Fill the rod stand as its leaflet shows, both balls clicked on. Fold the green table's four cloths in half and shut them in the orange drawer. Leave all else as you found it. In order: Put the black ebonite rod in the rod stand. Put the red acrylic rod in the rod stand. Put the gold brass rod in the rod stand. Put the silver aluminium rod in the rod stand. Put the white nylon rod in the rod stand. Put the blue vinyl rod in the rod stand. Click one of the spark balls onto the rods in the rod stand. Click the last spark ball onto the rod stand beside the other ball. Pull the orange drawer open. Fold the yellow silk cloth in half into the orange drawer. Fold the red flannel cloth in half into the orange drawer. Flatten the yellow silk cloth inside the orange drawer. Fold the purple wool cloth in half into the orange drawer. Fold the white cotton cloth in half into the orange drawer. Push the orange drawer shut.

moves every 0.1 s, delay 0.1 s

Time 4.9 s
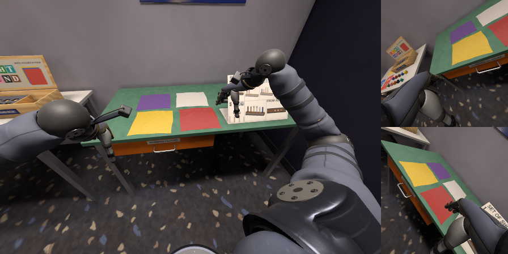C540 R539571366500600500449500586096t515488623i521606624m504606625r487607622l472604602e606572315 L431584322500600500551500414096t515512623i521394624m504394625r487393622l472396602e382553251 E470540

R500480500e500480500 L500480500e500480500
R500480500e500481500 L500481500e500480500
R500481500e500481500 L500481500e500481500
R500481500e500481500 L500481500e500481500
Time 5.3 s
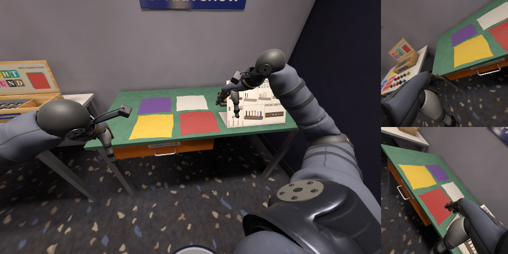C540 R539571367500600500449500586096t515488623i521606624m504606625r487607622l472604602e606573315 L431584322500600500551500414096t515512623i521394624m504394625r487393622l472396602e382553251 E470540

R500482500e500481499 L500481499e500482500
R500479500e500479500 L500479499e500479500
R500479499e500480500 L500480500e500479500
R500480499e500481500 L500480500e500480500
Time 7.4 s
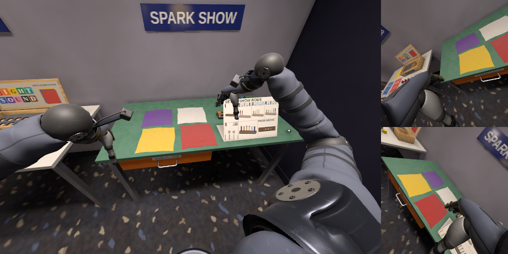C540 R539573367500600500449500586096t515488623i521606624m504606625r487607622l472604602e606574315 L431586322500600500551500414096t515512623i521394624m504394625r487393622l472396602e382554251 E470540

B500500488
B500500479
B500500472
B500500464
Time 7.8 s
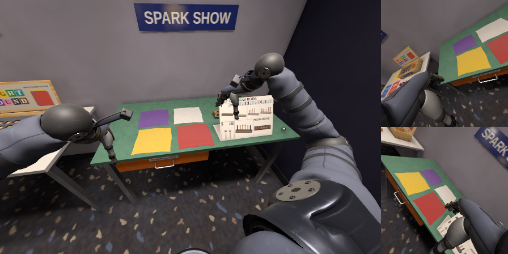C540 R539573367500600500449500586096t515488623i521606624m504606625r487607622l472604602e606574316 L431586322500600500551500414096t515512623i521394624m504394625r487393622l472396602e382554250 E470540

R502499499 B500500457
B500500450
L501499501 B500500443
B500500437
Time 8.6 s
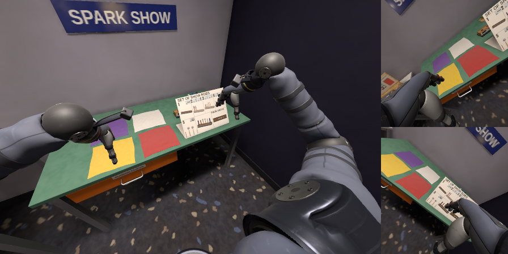C540 R540573366500600500449500586096t515488623i521606624m504606625r487607622l472604602e604574317 L431586323500600500551500414096t515512623i521394624m504394625r487393622l472396602e381554247 E470540

B500500418
B500500416
B500500415
B500500415
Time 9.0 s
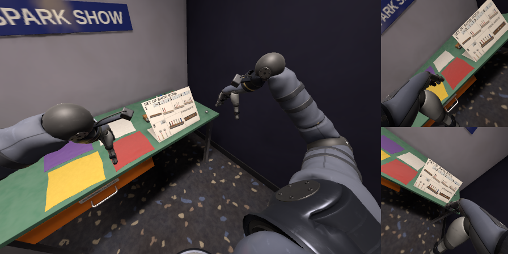C540 R540573366500600500449500586096t515488623i521606624m504606625r487607622l472604602e603575317 L432586323500600500551500414096t515512623i521394624m504394625r487393622l472396602e381554247 E470540

B500500416
B500500417
B500500419
B500500422
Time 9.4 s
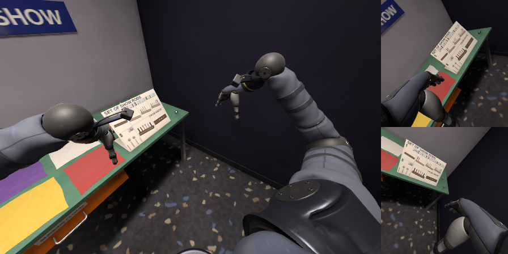C540 R540573366500600500449500586096t515488623i521606624m504606625r487607622l472604602e604575317 L432586323500600500551500414096t515512623i521394624m504394625r487393622l472396602e381554247 E470540

B500500426
B500500430
B500500435
B500500441
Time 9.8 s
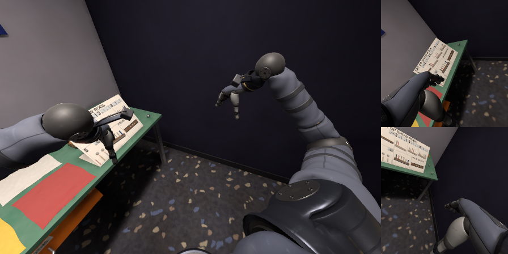C540 R540573366500600500449500586096t515488623i521606624m504606625r487607622l472604602e604575317 L432586323500600500551500414096t515512623i521394624m504394625r487393622l472396602e382554248 E470540

B500500448
B500500454
B500500461
L498500499 B500500468
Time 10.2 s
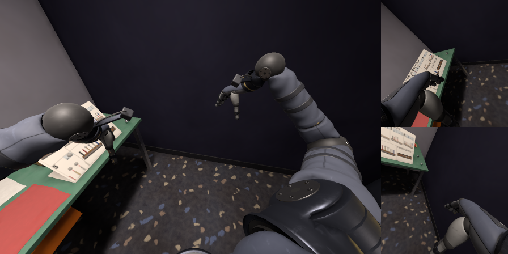C540 R540573366500600500449500586096t515488623i521606624m504606625r487607622l472604602e605575316 L432586323500600500551500414096t515512623i521394624m504394625r487393622l472396602e382554249 E470540

R499500500 B500500477
R498499500 B500500485
R497499500 B500500492
B503500498
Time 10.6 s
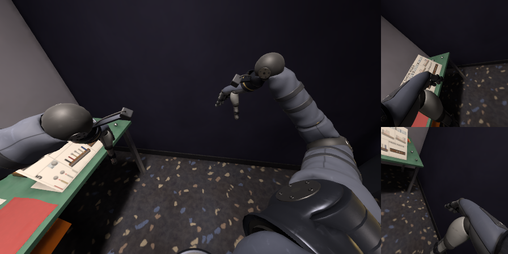C540 R539573367500600500449500586096t515488623i521606624m504606625r487607622l472604602e606574315 L431586322500600500551500414096t515512623i521394624m504394625r487393622l472396602e382554251 E470540

B511500501
B521500501
B531500501
L497502504 B540500501
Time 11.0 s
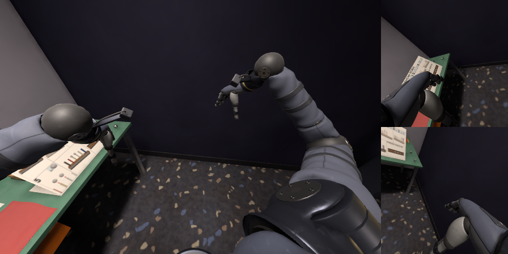C540 R539573367500600500449499586096t515488623i521606624m504606625r487607622l472604602e607574315 L431586323500600500551500414096t515512623i521394624m504394625r487393622l472396602e382554251 E470540

B548500501
B555500501
B561500501
B565500501
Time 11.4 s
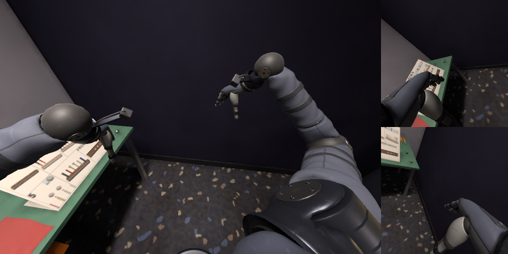C540 R539573367500600500449500586096t515488623i521606624m504606625r487607622l472604602e608574312 L431586322500600500551500414096t515512623i521394624m504394625r487393622l472396602e384554249 E470540

B568500501
B570500501
R500500500 B570500501
B568500501
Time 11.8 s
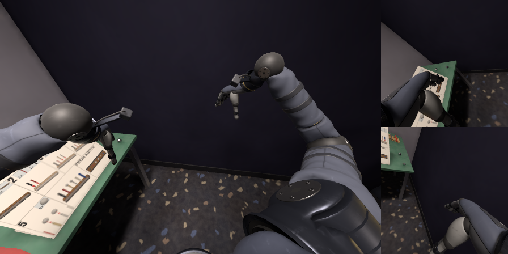C540 R539573367500600500449500586096t515488623i521606624m504606625r487607622l472604602e608574311 L431586322500600500551500414096t515512623i521394624m504394625r487393622l472396602e384554247 E470540

B564500501
B559500501
B553500501
B547500501
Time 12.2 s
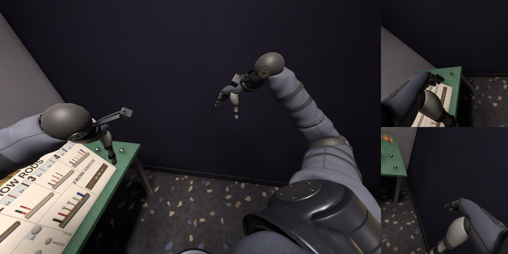C540 R539573366500600500449500586096t515488623i521606624m504606625r487607622l472604602e608574312 L431586322500600500551500414096t515512623i521394624m504394625r487393622l472396602e384554248 E470540

B538500501
B529500501
B519500500
hold
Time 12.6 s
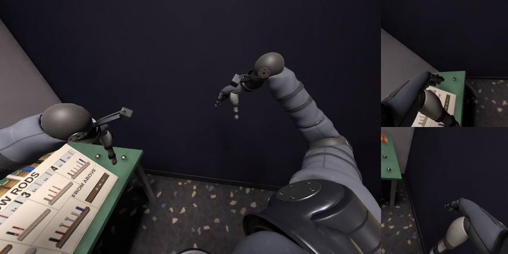C540 R539573366500600500449500586096t515488623i521606624m504606625r487607622l472604602e608574313 L431586322500600499551499414096t515512623i521394624m504394625r487393622l472396602e383554249 E470540

B503500504
B504500512
B507500523
B510500534
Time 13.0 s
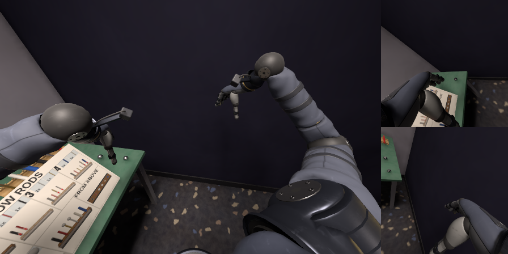C540 R539573367500600500449500586096t515488623i521606624m504606625r487607622l472604602e606574315 L431585323500600500551500414096t515512623i521394624m504394625r487393622l472396602e382554252 E470540

R496501503 L496502502 B514501545
R497500501 B518501554
L498500498 B520501561
B521501567
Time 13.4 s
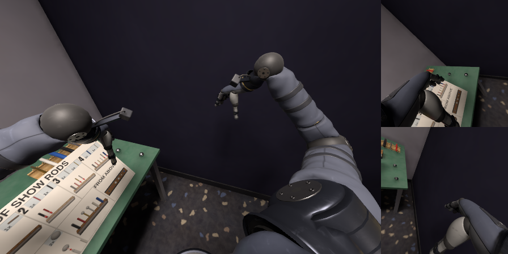C540 R539573367500600500449500586096t515488623i521606624m504606625r487607622l472604602e609574312 L431586322500600500551500414096t515512623i521394624m504394625r487393622l472396602e383554252 E470540

R499500500 B523502573
B525502577
R498500500 B526502579
B526502580
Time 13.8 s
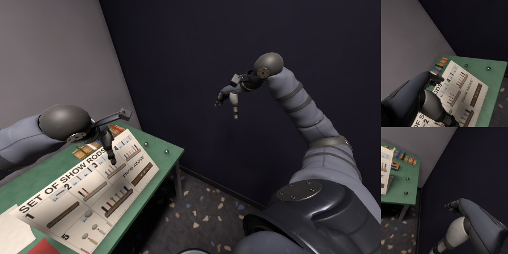C540 R539573367500600500449500586096t515488623i521606624m504606625r487607622l472604602e609574311 L431586322500600500551500414096t515512623i521394624m504394625r487393622l472396602e383554253 E470540

R499499499 B526502581
B525502579
B524502575
B523502570
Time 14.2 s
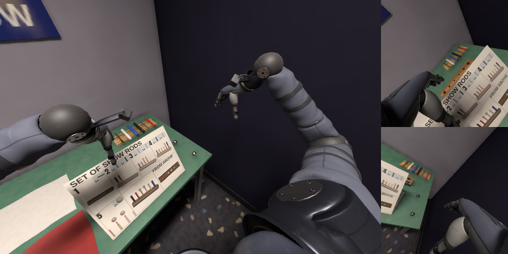C540 R539573367500600500449500586096t515488623i521606624m504606625r487607622l472604602e610574311 L431586322500600500551500414096t515512623i521394624m504394625r487393622l472396602e384554253 E470540

B522502564
B519501557
R501500499 B516501549
R502499498 B513501541
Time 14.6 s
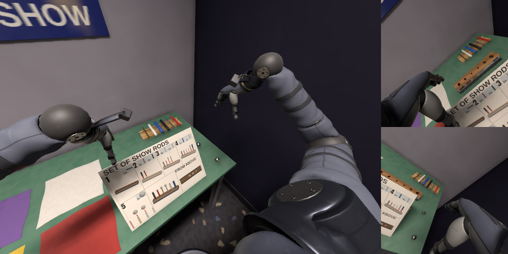C540 R539573367500600500449500586096t515488623i521606624m504606625r487607622l472604602e609574312 L431586322500600500551500414096t515512623i521394624m504394625r487393622l472396602e383554251 E470540

L502499499 B510501531
R502499499 B506501520
B503501509
R503500499 L502499500
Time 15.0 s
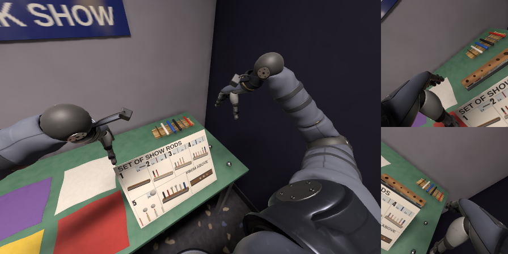C540 R539573367500600500449500586096t515488623i521606624m504606625r487607622l472604602e607574314 L431586322500600500551500414096t515512623i521394624m504394625r487393622l472396602e383554251 E470540

hold
hold
hold
hold
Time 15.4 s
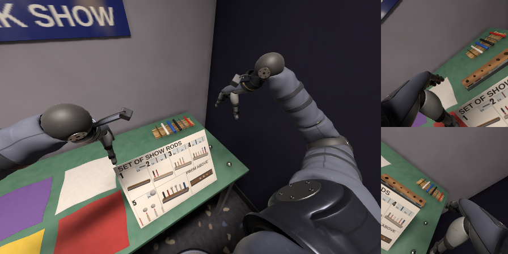C540 R539573367500600500449500586096t515488623i521606624m504606625r487607622l472604602e606574315 L431586322500600500551500414096t515512623i521394624m504394625r487393622l472396602e382554251 E470540

R500498500 L500499500 B500500500
R500493500e500493500 L500493500e500493500
R501485500e500484500 L500484500e500484500
R500477499e500478501 L500477499e500478500
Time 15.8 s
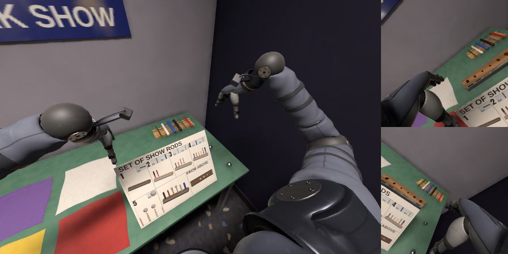C540 R539573367500600500449500586096t515488623i521606624m504606625r487607622l472604602e606575315 L431586322500600500551500414096t515512623i521394624m504394625r487393622l472396602e382555251 E470540

R500474499e500476502 L500475499e500478501
R499478500e500479501 L500478499e500481500
R500482500e500481500 L500481500e500482500
R500483500e500483499 L500483500e500483500
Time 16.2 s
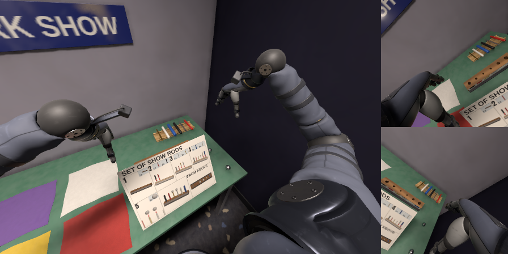C540 R539571367500600500449500586096t515488623i521606624m504606625r487607622l472604602e607573315 L431584322500600500551500414096t515512623i521394624m504394625r487393622l472396602e382554251 E470540

R500486500e500485498 L500486500e500483499
R500493500 Le499489499
hold
hold
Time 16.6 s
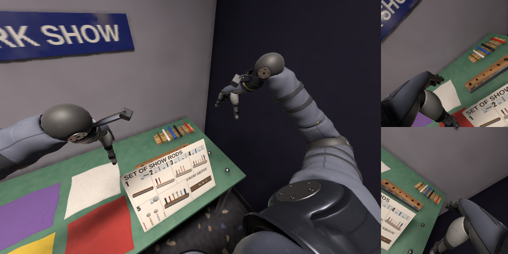C540 R539573367500600500449500586096t515488623i521606624m504606625r487607622l472604602e606574315 L431586322500600500551500414096t515512623i521394624m504394625r487393622l472396602e382554251 E470540

hold
hold
B500500499
R500499499 B500500491
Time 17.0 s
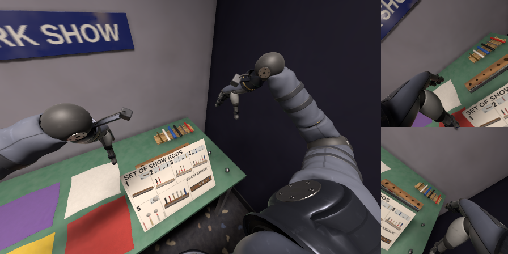C540 R539573367500600500449500586096t515488623i521606624m504606625r487607622l472604602e607574315 L431586322500600500551500414096t515512623i521394624m504394625r487393622l472396602e382554251 E470540

L500499500 B500500477
R501500500 L501499501 B500500460
R503500500 B500500446
R504500500 B500500436
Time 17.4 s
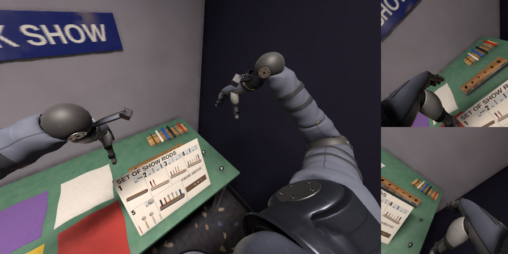C540 R540573367500600500449500586096t515488623i521606624m504606625r487607622l472604602e605574317 L431586323500600500551500414096t515512623i521394624m504394625r487393622l472396602e382554248 E470540

L503499500 B500500430
B500500430
L500500499 B500500434
B500500442
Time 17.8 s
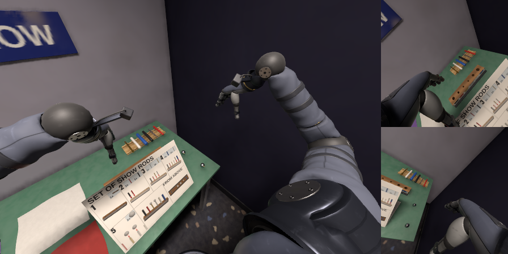C540 R540573366500600500449500586096t515488623i521606624m504606625r487607622l472604602e604574317 L431585323500600500551500414096t515512623i521394624m504394625r487393622l472396602e381554248 E470540

B501500453
B501500468
R498500500 L498500500 B501500485
R496500500 L497500499 B504500497
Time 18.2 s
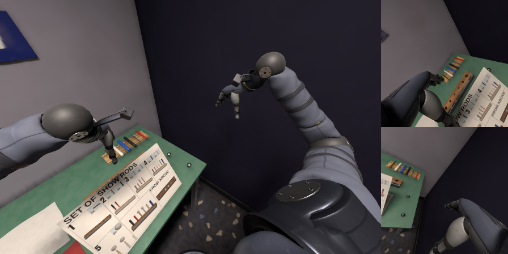C540 R540573366500600500449500586096t515488623i521606624m504606625r487607622l472604602e606574315 L431586323500600500551500414096t515512623i521394624m504394625r487393622l472396602e382554250 E470540

B514500501
B526500500
R498502504 B538500497
B547500496
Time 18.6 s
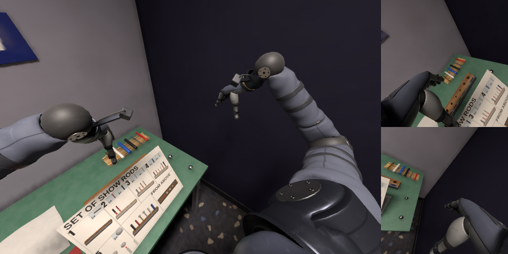C540 R539572367500600501449499586096t515488623i521606624m504606625r487607622l472604602e607574315 L431585323500600500551500414096t515512623i521394624m504394625r487393622l472396602e383554251 E470540

B555500496
B561500496
L499500499 B565500497
B567500497
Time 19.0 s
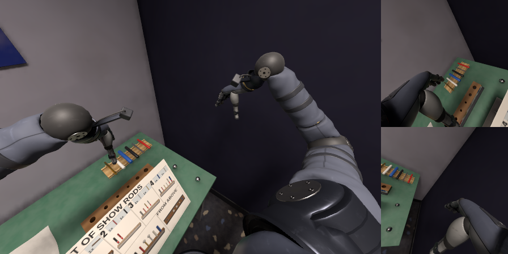C540 R539573367500600500449500586096t515488623i521606624m504606625r487607622l472604602e608574312 L431586322500600500551500414096t515512623i521394624m504394625r487393622l472396602e384554248 E470540

B566499497
B563499498
B557500500
B549500501
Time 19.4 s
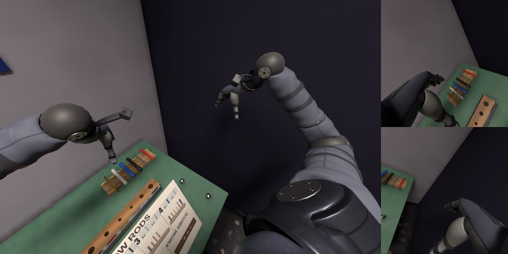C540 R539573366500600500449500586096t515488623i521606624m504606625r487607622l472604602e609574311 L431586322500600499551500414096t515512623i521394624m504394625r487393622l472396602e384554247 E470540

B540500499
B530500498
B518500499
B507500501
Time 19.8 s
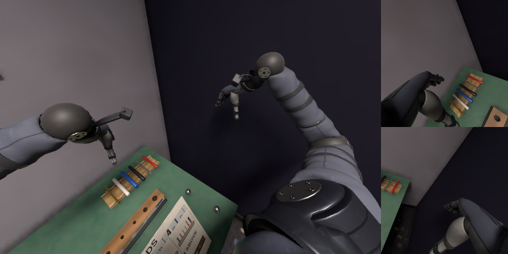C540 R539573366500600500449500586096t515488623i521606624m504606625r487607622l472604602e608574313 L431586322500600499551499414096t515512623i521394624m504394625r487393622l472396602e383554249 E470540

B500500508
B499500519
B499500531
R496500501 L496501500 B500500542
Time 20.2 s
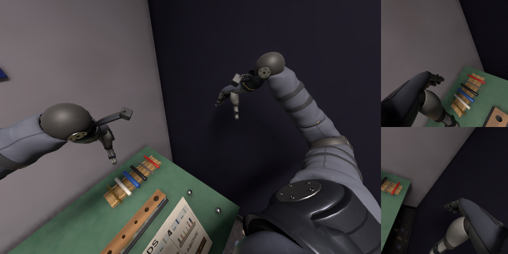C540 R539573367500600500449500586096t515488623i521606624m504606625r487607622l472604602e607574314 L431585322500600500551500414096t515512623i521394624m504394625r487393622l472396602e381554253 E470540

B500500551
R497500501 B500500559
B500500565
B500500571
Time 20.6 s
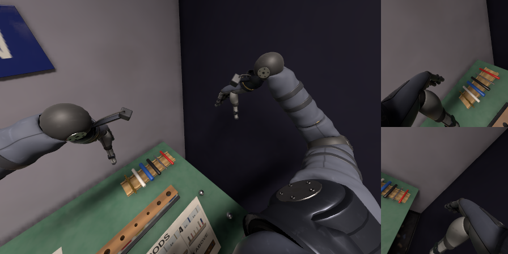C540 R539573367500600500449500586096t515488623i521606624m504606625r487607622l472604602e609574312 L431586322500600500551500414096t515512623i521394624m504394625r487393622l472396602e383554253 E470540

L499499498 B500500576
B500500580
B500500581
B500500580
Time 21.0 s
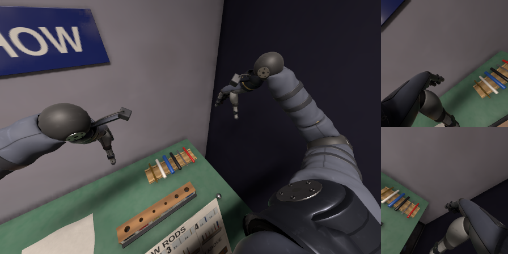C540 R539573367500600500449500586096t515488623i521606624m504606625r487607622l472604602e609574312 L431586322500600500551500414096t515512623i521394624m504394625r487393622l472396602e383554254 E470540

B499500579
B499500576
B500500571
B500500564
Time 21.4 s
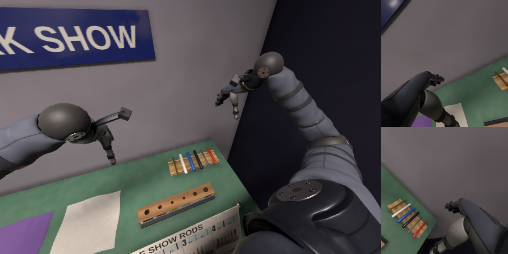C540 R539573367500600500449500586096t515488623i521606624m504606625r487607622l472604602e609574312 L431586322500600500551500414096t515512623i521394624m504394625r487393622l472396602e383554254 E470540

B500500556
L501500501 B500500548
B500500538
R502500499 L502500500 B500500527
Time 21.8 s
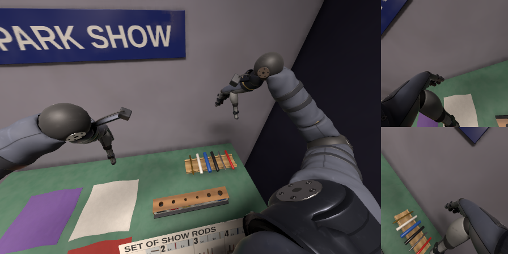C540 R539573367500600500449500586096t515488623i521606624m504606625r487607622l472604602e608574313 L431586322500600500551500414096t515512623i521394624m504394625r487393622l472396602e383554252 E470540

B500500516
R502500500 L502500501
hold
hold
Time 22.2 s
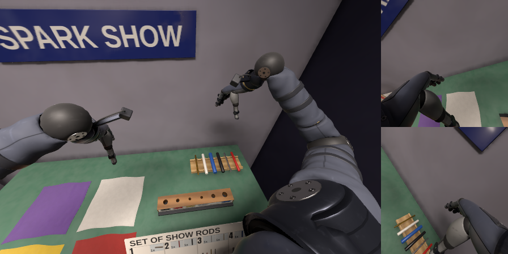C540 R539573367500600500449500586096t515488623i521606624m504606625r487607622l472604602e607574315 L431586322500600500551500414096t515512623i521394624m504394625r487393622l472396602e382554251 E470540

hold
hold
R500507499501496500500t500501501i500499501m500498500r500498500l500499501
R502516499502492499500t500510501i500490501m500490500r500490500l500493504
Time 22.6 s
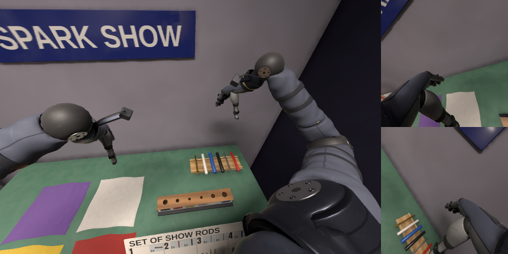C540 R539573367500600500449500586096t515488623i521606624m504606625r487607622l472604602e607574315 L431586322500600500551500414096t515512623i521394624m504394625r487393622l472396602e382554251 E470540

R504524498502488498500t500512501i500487501m500488500r500488500l500492504
R505528498503486498500t500515501i500487500m500488500r500488500l501492504
R506531498503485499500t500513500i500488500m500488500r500488500l501492503
R505531498503485499500t500512500i500488500m500488500r500488500l500492503
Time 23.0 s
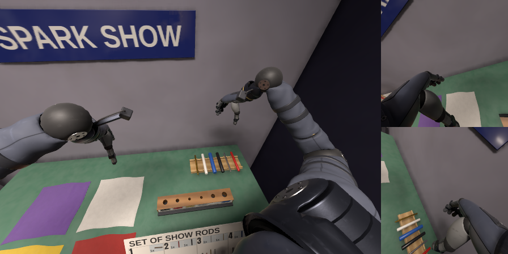C540 R541584366502600504434498575073t515503625i521590625m504592625r488592622l472595607e606584310 L431586322500600500551500414096t515512623i521394624m504394625r487393622l472396602e382554251 E470540

R505531498503485498500t500512500i500488500m500488500r500488500l500490502
R505530497504485498500t500511500i500489500m500488500r500488500l500486501
R505530497503485498500t500508500i500495500m500495500r500495500l500489500
R505531498503485498500t500502500i500497500m500495500r500495500l500498499
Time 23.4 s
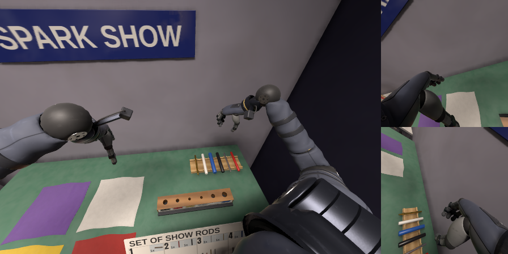C540 R543597365502600510419496558043t515518624i521575625m504577625r488577622l473579610e605596303 L431586322500600500551500414096t515512623i521394624m504394625r487393622l472396602e382554251 E470540

R505531498503484498500t500498500m500499500r500498500l500498500
R505531498503484498500t500504499i500495499m500497499
R504530498503485498500t500502500i500499500m500499500
R504530498504485498500t500506499i500498500m500498500
